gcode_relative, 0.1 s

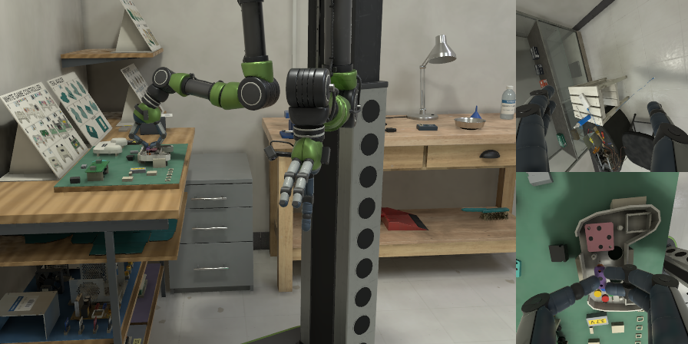R 299 -502 66, 0 1 -100, -91 42 0, 5, tips 0 -11 129, 12 11 130, -12 11 130. L 346 470 131, 43 40 -81, -60 -54 -59, 126, tips 0 75 145, 12 -74 147, -12 -74 147. Base. Camera 905 1298 474, -48 -84 -26, -87 50 -1

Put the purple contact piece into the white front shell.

T1 G91 G1 X0.0 Y0.0 Z0.0 A0.0 B0.0 C0.0 S0.0
